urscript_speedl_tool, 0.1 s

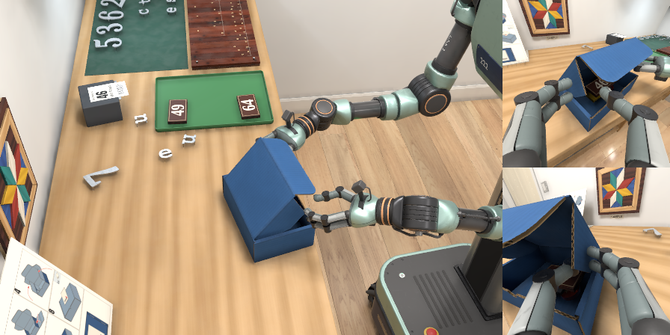R 17 1029 1099, -74 10 -66, -66 9 75, 1, tips 0 -8 145, 12 9 147, -12 11 147. L 145 984 894, -88 31 37, 39 1 92, 40, tips 0 29 145, 12 -29 146, -12 -28 146. Base. Camera 1957, 0 69 72, 100 0 0

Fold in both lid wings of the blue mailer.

speedl(in_tool([0.000, -0.003, 0.002, 0.00, 0.00, 0.00]), a=5) # right
rq_move(255) # right
set_thumb([0.000, 0.000, 0.000]) # right
set_index([0.000, 0.000, 0.000]) # right
set_middle([0.000, 0.000, 0.000]) # right
speedl(in_tool([0.116, 0.007, -0.003, -0.92, -0.63, 0.46]), a=5) # left
rq_move(103) # left
set_thumb([0.000, 0.018, -0.004]) # left
set_index([0.000, -0.016, -0.003]) # left
set_middle([0.000, -0.018, -0.003]) # left
set_base([0.000, 0.000, 0.00])
